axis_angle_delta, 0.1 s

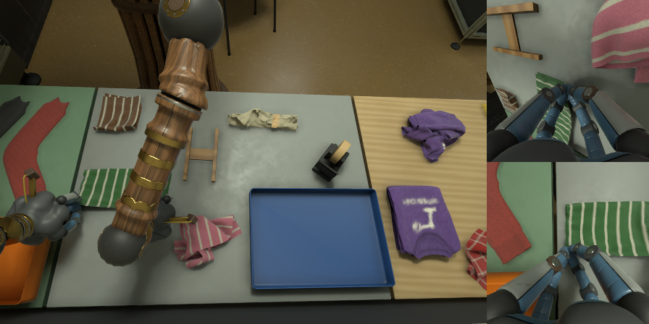R 725 -172 36, -45 2 -89, 64 70 -31, 0, tips 0 -7 182, 12 -1 180, -2 11 180, -11 1 181. L 724 78 36, -44 -1 -90, 62 73 -31, 0, tips 0 8 180, 9 -1 182, 1 -11 180, -12 1 180. Base. Camera 890 266 800, -37 7 -93, 1 100 7

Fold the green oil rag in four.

right position: 0.2 0.0 -0.3; rotation: -0.89 -0.35 0.28 0.3; thumb: 0.0 3.2 -2.0; index: -3.7 0.1 -2.7; middle: 0.2 -3.8 -2.8; ring: 3.9 -0.1 -3.0
left position: 0.2 0.0 -0.1; rotation: 0.97 -0.17 -0.15 0.5; gripper: 0.0; thumb: 0.0 -2.8 -1.9; index: -4.0 0.1 -3.1; middle: -0.1 3.7 -2.7; ring: 3.6 -0.2 -2.7
base: 0.0 0.0 0.0
